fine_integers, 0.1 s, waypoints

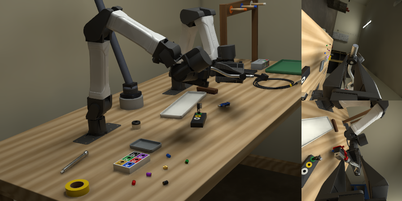R 333 -77 203, -4 98 -20, 13 20 97, 41. L 477 20 161, 36 -93 9, 3 11 99, 23. Camera 1006 -1376 544, -53 80 -29, 84 53 -7
33266,-7718,20320,-1189,-23463,-19088,4129,47720,2050,16137,14472,3292,2452,2282

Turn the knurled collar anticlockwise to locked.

32925,-7809,19963,-916,-23581,-19224,4113,47797,2115,16138,14461,3331,2488,1305
